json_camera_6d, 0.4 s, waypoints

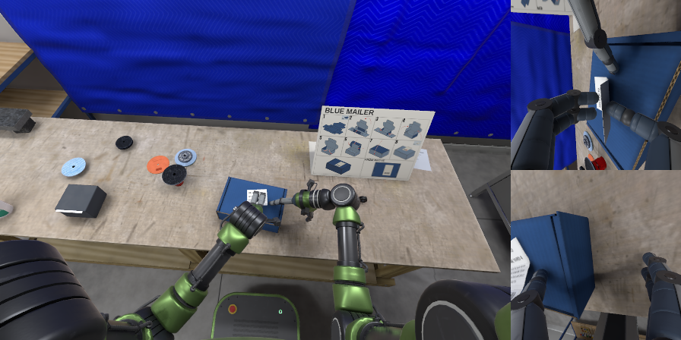R 136 151 886, -30 40 86, 92 35 15, 126, tips 0 -79 144, 12 74 147, -12 74 147. L 15 109 836, 19 -37 91, -13 91 40, 9, tips 0 21 129, 12 -5 130, -12 -6 130. Base. Head 3 57. Camera 1792, 0 -54 -84
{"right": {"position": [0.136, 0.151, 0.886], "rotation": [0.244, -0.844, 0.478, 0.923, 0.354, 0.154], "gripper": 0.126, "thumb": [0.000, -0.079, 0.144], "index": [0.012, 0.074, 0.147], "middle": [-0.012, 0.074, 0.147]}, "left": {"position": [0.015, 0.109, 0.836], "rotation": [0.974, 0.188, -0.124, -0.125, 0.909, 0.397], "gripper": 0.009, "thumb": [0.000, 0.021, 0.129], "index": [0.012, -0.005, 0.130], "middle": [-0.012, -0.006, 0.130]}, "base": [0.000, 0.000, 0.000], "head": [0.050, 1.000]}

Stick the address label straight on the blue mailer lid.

{"right": {"position": [0.136, 0.154, 0.890], "rotation": [0.244, -0.843, 0.480, 0.926, 0.349, 0.142], "gripper": 0.123, "thumb": [0.000, -0.072, 0.147], "index": [0.012, 0.074, 0.146], "middle": [-0.012, 0.074, 0.146]}, "left": {"position": [0.015, 0.108, 0.837], "rotation": [0.974, 0.188, -0.124, -0.125, 0.909, 0.397], "gripper": 0.003, "thumb": [0.000, 0.015, 0.129], "index": [0.012, -0.004, 0.131], "middle": [-0.012, -0.004, 0.130]}, "base": [0.000, 0.000, 0.000], "head": [0.050, 1.000]}
